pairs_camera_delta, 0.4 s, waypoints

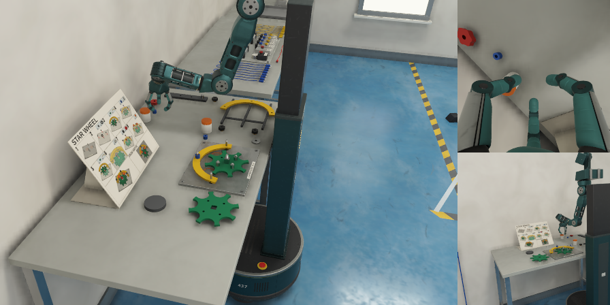R -322 -215 2012, -10 74 67, 15 67 -72, 49, tips 0 -33 152, 29 17 153, -28 16 152. Base. Camera 1053, 2 -83 -56

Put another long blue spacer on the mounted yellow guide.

position x=-34 y=-45 z=+80 rotation rx=-5.7 ry=+6.0 rz=+0.5 grip=+1 thumb thumb_x=+0 thumb_y=+0 thumb_z=+0 index index_x=+0 index_y=+0 index_z=+0 middle middle_x=+0 middle_y=+0 middle_z=+0 | base forward=+0 left=+0 turn_left=+0.0
